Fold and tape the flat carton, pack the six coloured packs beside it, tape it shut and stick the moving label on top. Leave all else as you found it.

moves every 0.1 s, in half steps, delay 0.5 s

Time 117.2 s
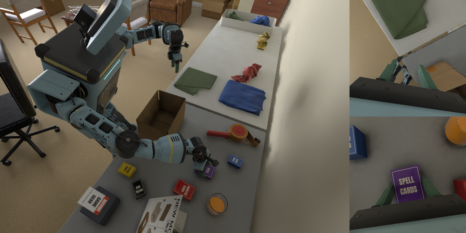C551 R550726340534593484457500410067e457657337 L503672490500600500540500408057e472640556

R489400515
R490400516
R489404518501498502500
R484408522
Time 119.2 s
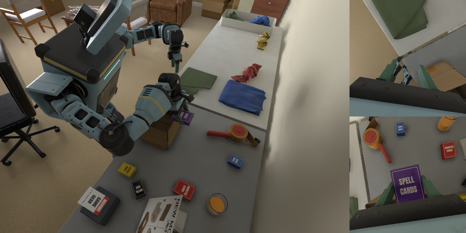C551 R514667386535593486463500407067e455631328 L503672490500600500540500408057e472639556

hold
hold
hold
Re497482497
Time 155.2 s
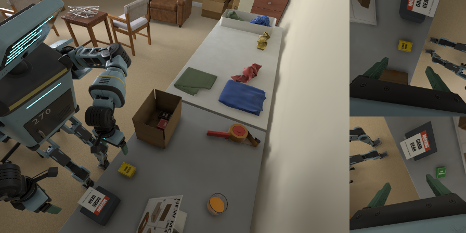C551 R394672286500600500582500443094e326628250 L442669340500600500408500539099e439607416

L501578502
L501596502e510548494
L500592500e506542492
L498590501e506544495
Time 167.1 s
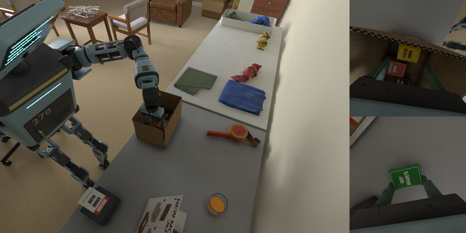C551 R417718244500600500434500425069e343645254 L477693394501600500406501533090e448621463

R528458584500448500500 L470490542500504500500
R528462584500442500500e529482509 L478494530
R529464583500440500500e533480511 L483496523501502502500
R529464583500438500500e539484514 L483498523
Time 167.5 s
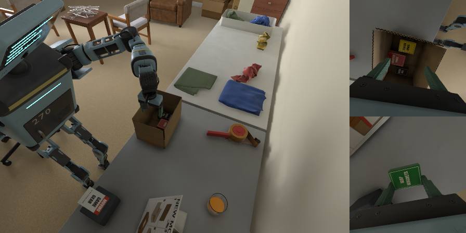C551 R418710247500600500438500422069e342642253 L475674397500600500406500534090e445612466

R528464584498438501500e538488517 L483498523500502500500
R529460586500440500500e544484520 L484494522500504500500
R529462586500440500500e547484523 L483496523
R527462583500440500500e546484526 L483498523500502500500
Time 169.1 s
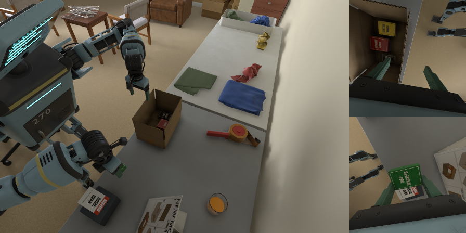C551 R442676321500600500586500449069e377627275 L456669420500600500409500542090e434612493

R500500500
B500503500
B500507501
B501511502
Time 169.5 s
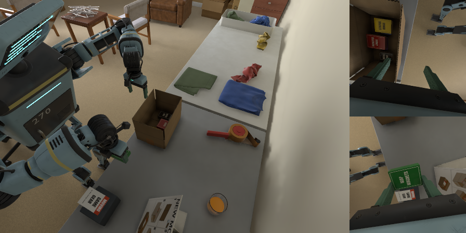C551 R445671330500600500592500461069e383624283 L454669424500600500410500543090e431613497

B501515502
B501519502
B502523503
B502527503
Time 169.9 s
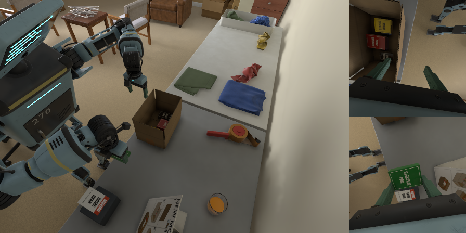C551 R445671330500600500592500461069e384624283 L454668424500600500410500543090e432613497

B502530503
B502532504
B502534505
B502536504
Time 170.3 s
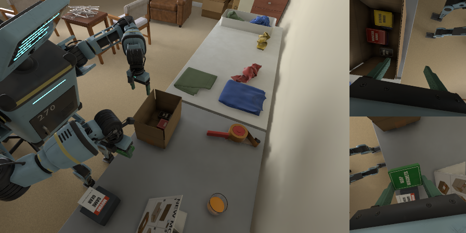C551 R449671337500600500593500462069e387624289 L457668431500600500409500542090e434613503

B503537504
B503537505
B502538505
B502537504
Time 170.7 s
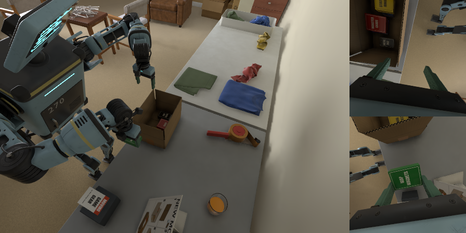C551 R456671351500600500593500463069e394624301 L463668445500600500409500541090e438613516

B502536504
B502533504
B502531504
B502529504
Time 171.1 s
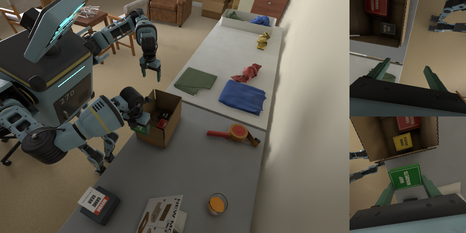C551 R464671367500600500593500464069e402624316 L469669461500600500408500540090e444613532

B502526503
L500500500 B502523503
B502519502
B501515502
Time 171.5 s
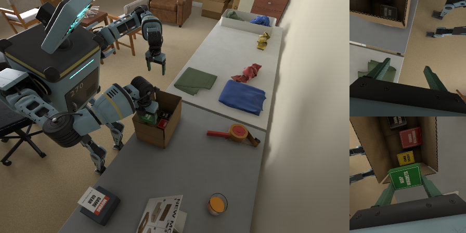C551 R471671383500600500594500466069e410624331 L475668477500600500408500539090e449613547

B500510501
B500506501
hold
hold
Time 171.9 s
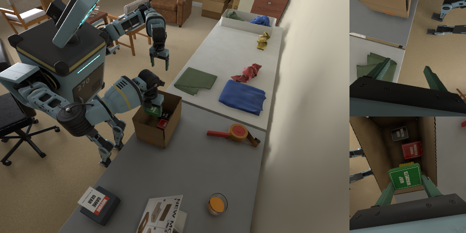C551 R476671394500600500594500466069e416624343 L479668488500600500407500538090e453613559

hold
hold
hold
L501514504
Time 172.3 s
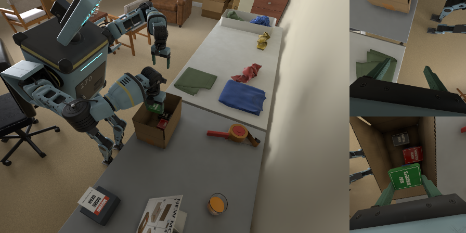C551 R478671398500600500594500467069e419624347 L481668492500600500407500538090e454613564

L502526506
L502520506500498500500
L501508502
L500502500
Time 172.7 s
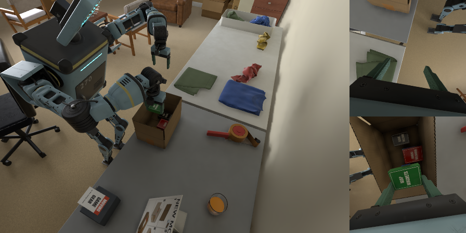C551 R478671398500600500594500467069e419624347 L481668492500600500407500538090e454613564

hold
R502500506
R512500535
R522502568
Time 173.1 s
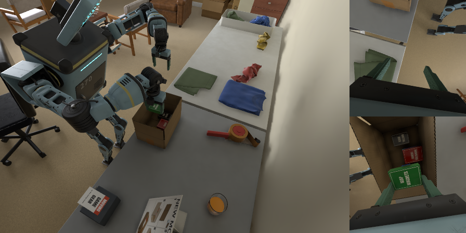C551 R478671398500600500594500467069e419624347 L481672493500600500407500537090e454615565

R528502584
R529502586500502500500
R528502584e531494579
R524508577
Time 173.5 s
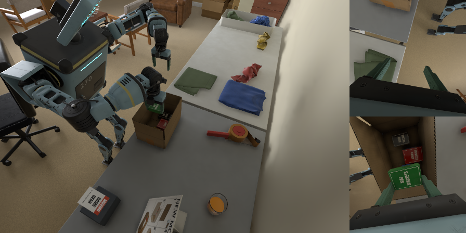C551 R478671399500600500594500467069e419624348 L481672493500600500407500537090e454615564

R516532549
R507564523
R502584506
R500592500
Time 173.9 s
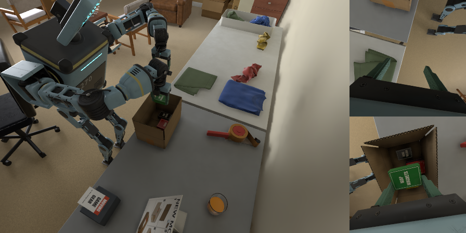C551 R484672417499600500594501466069e427624362 L481672493500600500407500537090e454615564

R499598498e500546500
R499596498e500544503
R502594499499500498500e498546507
R500590500e498548510
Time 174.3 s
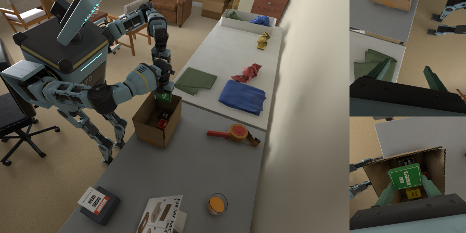C551 R487681426500600500594500466069e430628373 L481672493500600500407500537090e454615564

R500572500e498538510
R500552500500500500515
R499528498
hold
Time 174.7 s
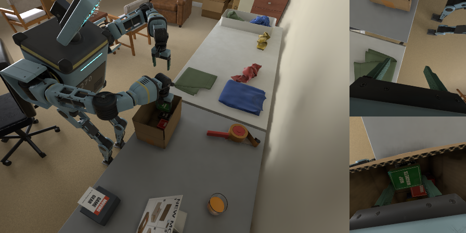C551 R487702426500600500594501466069e430638373 L481672493500600500407500537090e454615564

hold
hold
hold
R501452502
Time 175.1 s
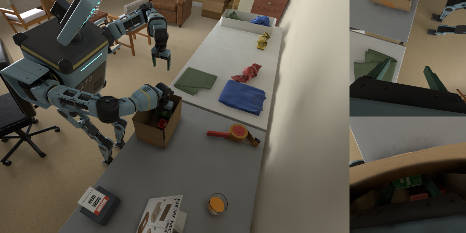C551 R487717426500600500594500466079e430647375 L481672493500600500407500537090e454615565

R501406502
R500386500
R498392501e502438493
R500390500e502434496 L500500500
R499394498501502502506e499442498 L502500499500500500505
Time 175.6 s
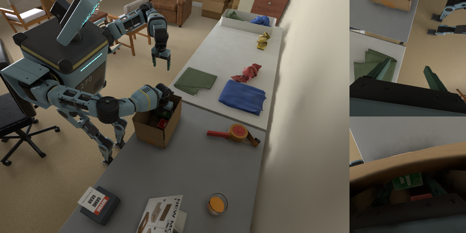C551 R486716426500600500594500466084e430647375 L481672493500600500407500537090e454615565

R495408491503512503500 L508500491494500502500
R491424481504524502516 L516502478485500505513
R483458465508540503500 L525506462477500510500
R477478452510556505506 L535504449469500513504
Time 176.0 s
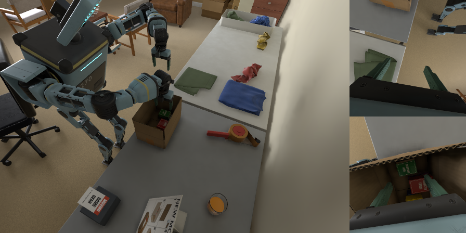C551 R487692426500600500594500466084e430636373 L481672493500600500407500537090e454615565

R473492444511562506500e474502430 L541504443465500514500
R473492444512564505500e467498428 L542504442462498514500e517518486
R473490444512566505500 L542502442462498514500e515518484
R473488447512564505500 L542498442461498513500e519520479
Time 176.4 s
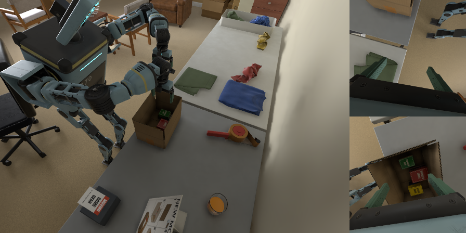C551 R485674423499600502589502454105e429626370 L484673490497600493407500537106e455615564

R473496444512564508500 L542504442461498516500
R474490443511564506500 L542500442462498514500
R474490443511564506500 L542500442462500514500
R474492446512564505500e449498444 L541500446462500514500
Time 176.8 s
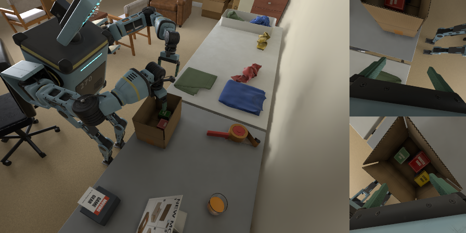C551 R479671411499599511558509419110e424625355 L493674478487594467407500536110e458619561

R476492444512564505500 L544500446462498514500
R475490447511560506500 L541498449465498514500
R485496468507536505500 L524500469478498508500
L508500491
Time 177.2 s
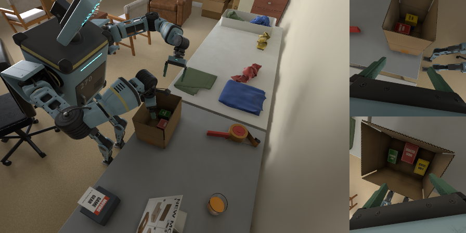C551 R474669399502598519513518403110e414626341 L502674465478579442406500535110e463625555

R498498501
R498498501500500500500
R500500500 L500500500500500500500
hold
